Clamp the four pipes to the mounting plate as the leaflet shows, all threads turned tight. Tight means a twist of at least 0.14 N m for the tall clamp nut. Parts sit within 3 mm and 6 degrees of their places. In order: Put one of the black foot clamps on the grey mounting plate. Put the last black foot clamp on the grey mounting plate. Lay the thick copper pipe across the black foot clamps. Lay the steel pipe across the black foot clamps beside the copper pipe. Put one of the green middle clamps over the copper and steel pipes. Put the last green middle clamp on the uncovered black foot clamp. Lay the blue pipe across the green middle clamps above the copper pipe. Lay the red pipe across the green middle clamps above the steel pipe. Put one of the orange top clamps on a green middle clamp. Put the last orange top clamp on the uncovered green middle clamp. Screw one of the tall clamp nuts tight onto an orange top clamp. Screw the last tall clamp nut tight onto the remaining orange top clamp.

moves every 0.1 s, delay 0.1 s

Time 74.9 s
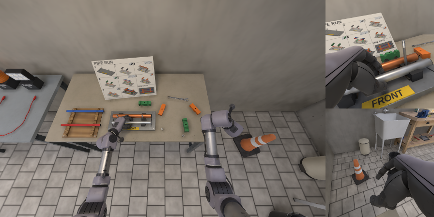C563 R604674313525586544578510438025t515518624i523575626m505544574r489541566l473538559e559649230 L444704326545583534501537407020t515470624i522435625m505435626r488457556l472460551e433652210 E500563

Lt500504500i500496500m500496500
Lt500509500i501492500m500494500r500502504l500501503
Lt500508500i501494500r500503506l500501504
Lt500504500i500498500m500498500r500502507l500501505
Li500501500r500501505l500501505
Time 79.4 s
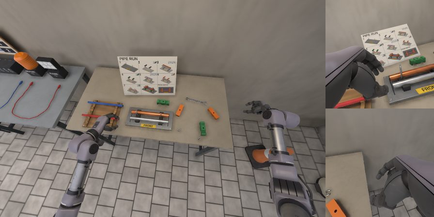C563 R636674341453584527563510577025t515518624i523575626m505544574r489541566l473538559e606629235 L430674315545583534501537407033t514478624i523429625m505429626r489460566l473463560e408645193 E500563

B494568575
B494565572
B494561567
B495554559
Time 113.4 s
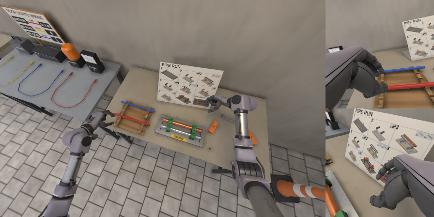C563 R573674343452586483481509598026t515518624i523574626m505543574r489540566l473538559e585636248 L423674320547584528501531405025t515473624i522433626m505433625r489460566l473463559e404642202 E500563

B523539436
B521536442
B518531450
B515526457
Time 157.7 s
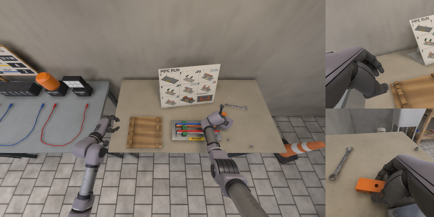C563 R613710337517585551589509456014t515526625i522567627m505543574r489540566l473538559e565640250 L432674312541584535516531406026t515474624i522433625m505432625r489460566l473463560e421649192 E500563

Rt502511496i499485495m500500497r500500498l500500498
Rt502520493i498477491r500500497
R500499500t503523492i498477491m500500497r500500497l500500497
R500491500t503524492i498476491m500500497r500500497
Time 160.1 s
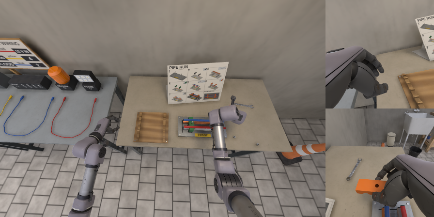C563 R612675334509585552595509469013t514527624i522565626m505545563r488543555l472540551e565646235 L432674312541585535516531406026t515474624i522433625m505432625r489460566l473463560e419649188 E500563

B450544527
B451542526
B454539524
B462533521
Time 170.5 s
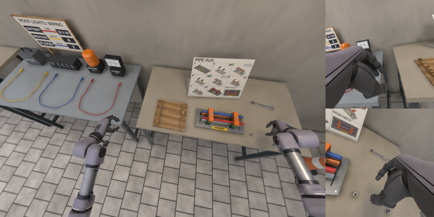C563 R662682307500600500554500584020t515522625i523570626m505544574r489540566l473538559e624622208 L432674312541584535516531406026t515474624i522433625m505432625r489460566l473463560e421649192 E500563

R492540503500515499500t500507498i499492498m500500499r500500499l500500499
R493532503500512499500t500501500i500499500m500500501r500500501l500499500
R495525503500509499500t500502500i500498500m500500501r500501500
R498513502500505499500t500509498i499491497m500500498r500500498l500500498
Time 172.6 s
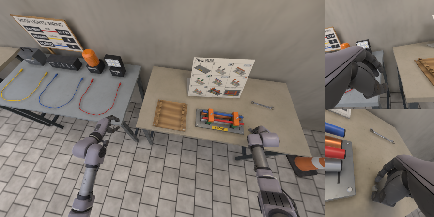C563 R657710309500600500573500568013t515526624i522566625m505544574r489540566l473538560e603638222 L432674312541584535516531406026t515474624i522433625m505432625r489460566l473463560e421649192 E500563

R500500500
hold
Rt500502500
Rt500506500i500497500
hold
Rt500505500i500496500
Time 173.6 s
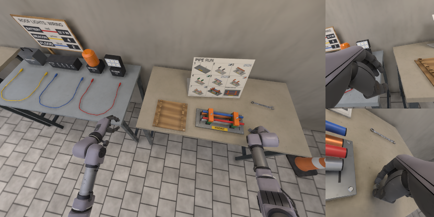C563 R657710309500600500573500568002t515535625i522561625m505544574r489540566l473538560e603638222 L432674312541584535516531406026t515474624i522433625m505432625r489460566l473463560e421649192 E500563

Rt500503499i500498499
Rt501508497i499493497m500500498r500500498l500500498
Rt502513495i499488495m500500497r500500497
Rt502513495i499487495m500500497r500500497l500500497
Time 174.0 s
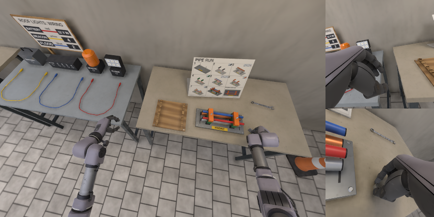C563 R657710309500600500573500568000t515537624i522560625m505544573r489540565l473538559e603638222 L432674312541584535516531406026t515474624i522433625m505432625r489460566l473463560e421649192 E500563

R500498500m500500497r500500497
R500490500i499487495m500500497r500500497l500500498
R501479500500499500500m500500497r500500497l500500498
R501465500500494500500m500500497r500500497l500500498
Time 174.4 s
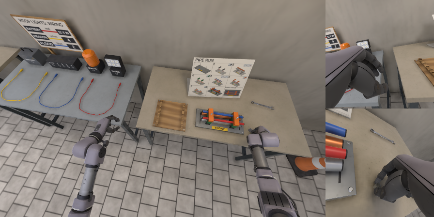C563 R657708309500600500573500568000t514538623i522559625m505544569r489540561l473538556e605637220 L432674312541584535516531406026t515474624i522433625m505432625r489460566l473463560e421649192 E500563

R501454500500489500500
R500452501500484500500m500500497r500501497l500501498
R497454504500481501500
R492466508500480501500
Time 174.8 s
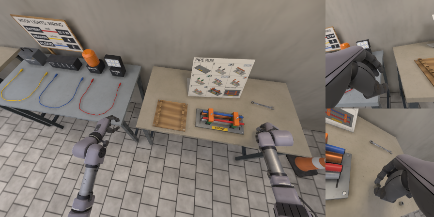C563 R657690309501600500560499580000t514538623i522559625m505544565r488541557l473539553e617629211 L432674312541584535516531406026t515474624i522433625m505432625r489460566l473463560e421649192 E500563

R488477512500480501500t504512496m500501498r500501499l500501498
R485488515500480500500
R484493518500481500500
R484496519500481500500
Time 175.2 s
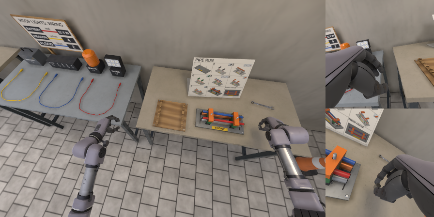C563 R652681314501600500536500593000t514538624i522559625m505545563r488542556l472540551e620626214 L432674312541584535516531406026t515474624i522433625m505432625r489460566l473463560e421649192 E500563

R484497518500481501500
R484497518500480501500
R484497518500481500500
R483497519500481500500
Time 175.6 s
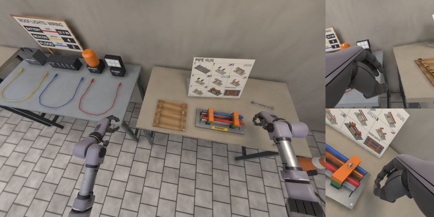C563 R646680320500600500512500599000t515538624i522559625m505545563r488542556l472540551e618626219 L432674312541584535516531406026t515474624i522433625m505432625r489460566l473463560e421649192 E500563

R483497518500481500500
R483496518500480500500
R483496518500480500500
R483496518500480500500
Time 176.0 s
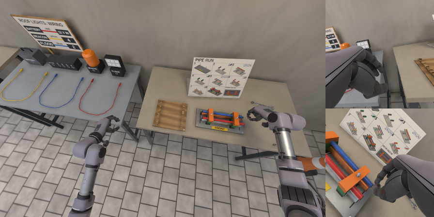C563 R638679329500600500481500598000t515538624i522559625m505545563r488542556l472540551e614626232 L432674312541584535516531406026t515474624i522433625m505432625r489460566l473463560e421649192 E500563

R484497518500481500500
R485497517500482500500
R487497515500484500500
R489497512500487500500
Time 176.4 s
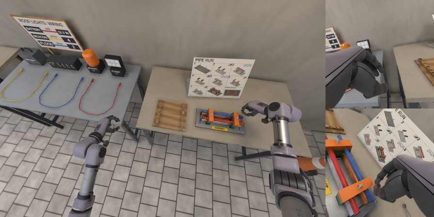C563 R632678335500600500459500591000t515538624i522559625m505545563r488542556l472540551e610625241 L432674312541584535516531406026t515474624i522433625m505432625r489460566l473463560e421649192 E500563

R492498509500491500500
R495500505500495500500
R498500502
hold
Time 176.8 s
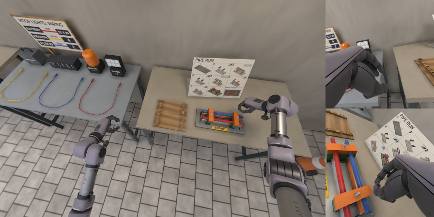C563 R629677339500600500446500584000t515538624i522559625m505545563r488542556l472540551e607622249 L432674312541584535516531406026t515474624i522433625m505432625r489460566l473463560e421649192 E500563

hold
hold
hold
R498503491
R495506483
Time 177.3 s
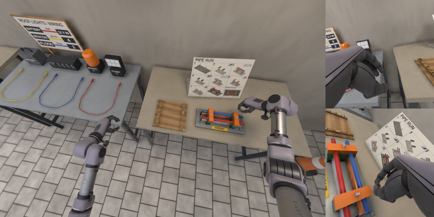C563 R628677338500600500446500584000t515538624i522559625m505545563r488542556l472540551e607623247 L432674312541584535516531406026t515474624i522433625m505432625r489460566l473463560e421649191 E500563

R494510478
R494510481
R497508490
R499507496
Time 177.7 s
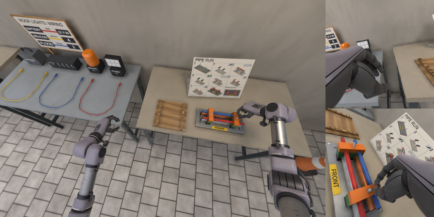C563 R627681331500600500446500584000t515538624i522559625m505545563r488542556l472540551e610627238 L432674312541584535516531406026t515474624i522433625m505432625r489460566l473463560e421649192 E500563

R499506500
R500505500
R500504500
R500504500
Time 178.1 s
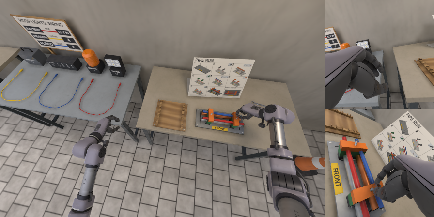C563 R626683331500600500446500584000t515538624i522559625m505545563r488542556l472540551e609627238 L432674312541584535516531406026t515474624i522433625m505432625r489460566l473463560e421649192 E500563

hold
R500502500
hold
hold
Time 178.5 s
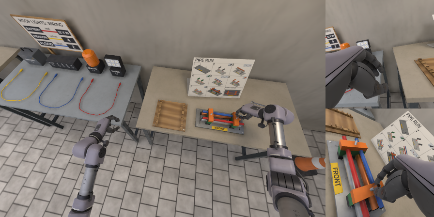C563 R626683331500600500446499584000t515538624i522559625m505545563r488542556l472540551e609627238 L432674312541584535516531406026t515474624i522433625m505432625r489460566l473463560e421649192 E500563

Rt504511497i499486495r500501500l500501500
hold
hold
R500501499
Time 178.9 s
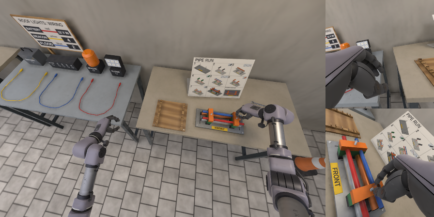C563 R626683331500600501446499584000t515537624i521559625m505545563r488543556l472540551e609627238 L432674312541584535516531406026t515474624i522433625m505432625r489460566l473463560e421649192 E500563

R500501498t504513496i499487495
R500500498
R499500499
hold
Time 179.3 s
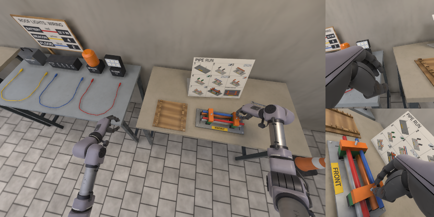C563 R626683331500600500446500584000t516537624i521559625m505545563r488543556l472541551e609627238 L432674312541584535516531406026t515474624i522433625m505432625r489460566l473463560e421649192 E500563

R500498502
R501498503
hold
R500502501
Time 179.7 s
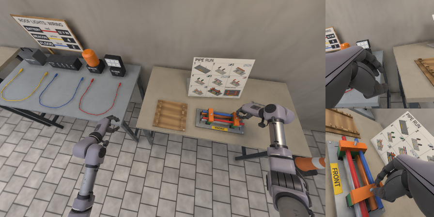C563 R626683331500600500446500584000t516536624i521559625m505545563r488543556l472541551e609627239 L432674312541584535516531406026t515474624i522433625m505432625r489460566l473463560e421649192 E500563

R500503500
R500503500
hold
R500502498
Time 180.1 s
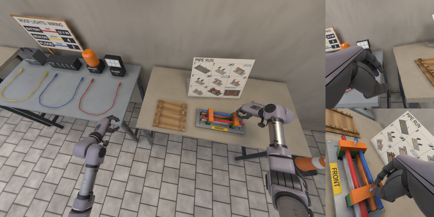C563 R626683332500600500446500584000t516537624i521559625m505545563r488543556l472541551e609627239 L432674312541584535516531406026t515474624i522433625m505432625r489460566l473463560e421649192 E500563

R500501498
R501501498
R502501499t502513495
R502500498
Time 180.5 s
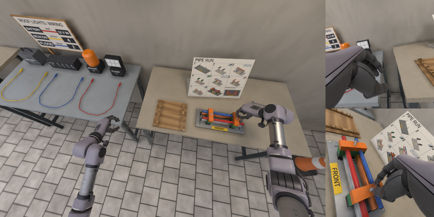C563 R627683331500600500446499584000t516537624i521559625m505545563r488543556l472541551e609627239 L432674312541584535516531406026t515474624i522433625m505432625r489460566l473463560e421649192 E500563

R501499497
R500500498
R499499500
R498499500
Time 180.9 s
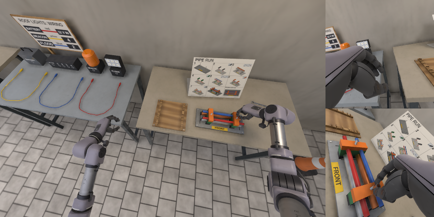C563 R627683331500600500446500584000t515537624i521559625m505545563r488543556l472541551e610627238 L432674312541584535516531406026t515474624i522433625m505432625r489460566l473463560e421649192 E500563

hold
R500502499
R500503500
R500503501
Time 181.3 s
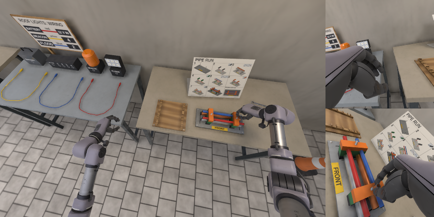C563 R627683330500600500446500584000t515537624i521559625m505545563r488543556l472541551e610627238 L432674312541584535516531406026t515474624i522433625m505432625r489460566l473463560e421649192 E500563

hold
R500501500
R500501499
R499502499
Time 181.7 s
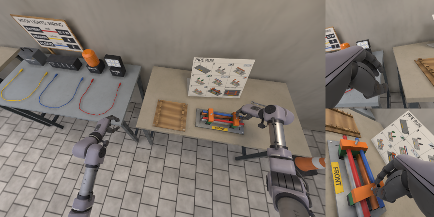C563 R627684330500600500446500584000t515537624i521559625m505545563r488543556l472541551e609627238 L432674312541584535516531406026t515474624i522433625m505432625r489460566l473463560e421649192 E500563

R500503500
R500503500
R500502500
R500502500
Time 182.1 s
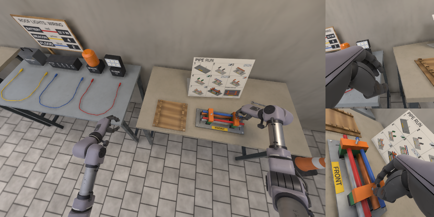C563 R626685330500600500446500584000t515537624i521559625m505545563r488543556l472541551e609627238 L432674312541584535516531406026t515474624i522433625m505432625r489460566l473463560e421649192 E500563

R500503500
R500503500
R500502500
R500502500
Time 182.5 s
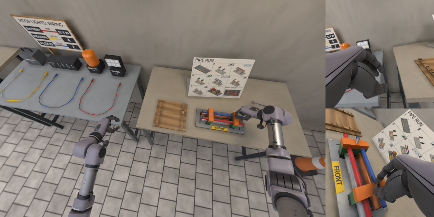C563 R626686330500600500446500584000t515537624i521559625m505545563r488543556l472541551e609628239 L432674312541584535516531406026t515474624i522433625m505432625r489460566l473463560e421649192 E500563

R500502500
R500503500
R500503500
R500502500
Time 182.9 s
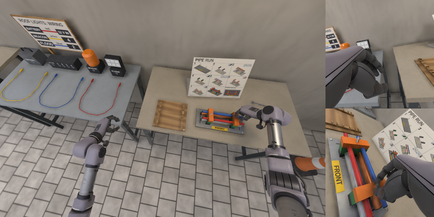C563 R626687330500600500446500584000t515537624i521559625m505545563r488543556l472541551e608628239 L432674312541584535516531406026t515474624i522433625m505432625r489460566l473463560e421649192 E500563

R500503500
hold
R500504499
R500503499
hold
R500502499
hold
R500500500
hold
R500501500
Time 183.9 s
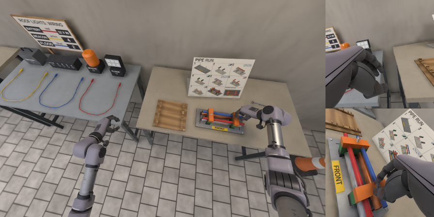C563 R626687330500600500446500584000t515537624i521558625m505545563r488543556l472541551e608628239 L432674312541584535516531406026t515474624i522433625m505432625r489460566l473463560e421649192 E500563

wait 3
R500501500500501500500
R500501500500506500500
R500501500500513500500
R500501499500518500500
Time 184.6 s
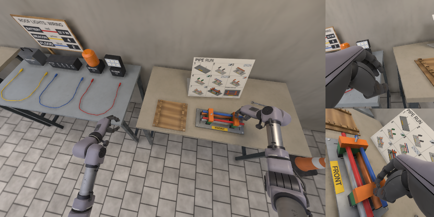C563 R626687330500600500454500589000t515537624i521558625m505545563r488543556l472541551e608629237 L432674312541584535516531406026t515474624i522433625m505432625r489460566l473463560e421649192 E500563

R500501499500519500500
R500501500500520500500
R499501500500520500500
R499501500500520500500
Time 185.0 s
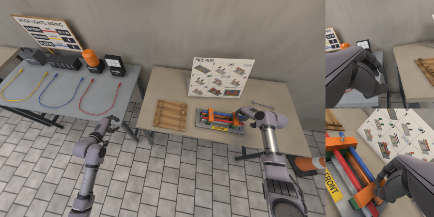C563 R626687330499600500476500597000t515537624i521558625m505545563r488543556l472541551e607632232 L432674312541584535516531406026t515474624i522433625m505432625r489460566l473463560e421649192 E500563

R500501500500520500500
R500501500500520500500
R500501500500519499500
R499501500500518499500
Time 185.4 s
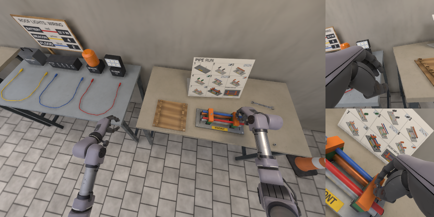C563 R626687330500600500507500600000t515536624i521558625m505545563r488543556l472541551e603636228 L432674312541584535516531406026t515474624i522433625m505432625r489460566l473463560e421649192 E500563

R499501500500515500500
R500501500500510500500
hold
hold
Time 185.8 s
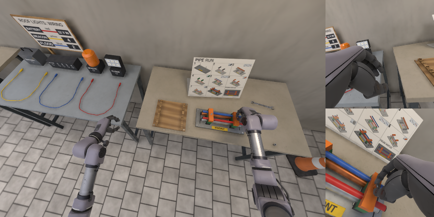C563 R626687330500600500521500598000t515536624i521558625m505545563r488543556l472541551e600638228 L432674312541584535516531406026t515474624i522433625m505432625r489460566l473463560e421649192 E500563

R501500501t502510497i499491496
R501499500t501503499i500497499
R497499494t500500499i500501500
R494500487t500499500
R500501487i500499499
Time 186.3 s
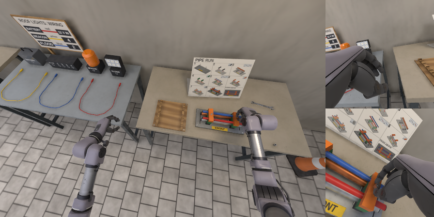C563 R625686329500600501521499598002t515536623i522562625m505545563r488543556l472541551e600638227 L432674312541584535516531406026t515474624i522433625m505432625r489460566l473463560e421649191 E500563

R510501490i500497499
R518501493t500498500
R522501495i499493498
R513502510i499488497
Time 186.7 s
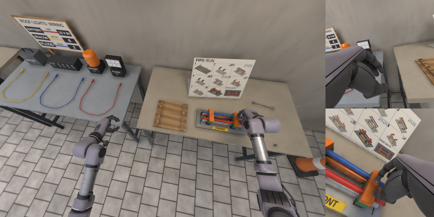C563 R630686326500600500521500598007t514534624i522566626m505545563r488543556l472541551e604637224 L432674312541584535516531406026t515474624i522433625m505432625r489460566l473463560e421649191 E500563

R498501528i499490497
R486500530t501498500i500500501m500499505r500498504l500498503
R484499516i500503502m500498507r500499505l501497505
R482500505t503501500m500499507r500499505l500498505
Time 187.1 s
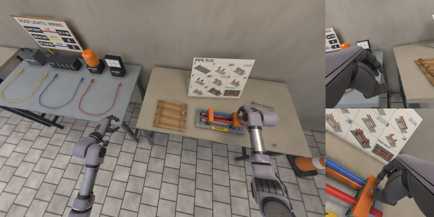C563 R628687335500600500521500598008t510529624i522559625m505544566r488542558l473539553e599637233 L432674312541584535516531406026t515474624i522433625m505432625r489460566l473463560e421649191 E500563

R480501502t506503500r500499504
R485501487t510504501i500501500
R494501473t513509500
R509500474t508508499
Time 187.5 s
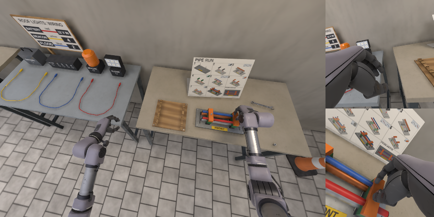C563 R624687330500600500521500598007t516530625i522562626m505543571r489541563l473538557e599639227 L432674312541584535516531406026t515474624i522433625m505432625r489460566l473463560e421649192 E500563

R517499486t501501500m500500502r500500501l500500501
R519500494t498499500l500500502
R522500496t497498500
R514501510i499490498
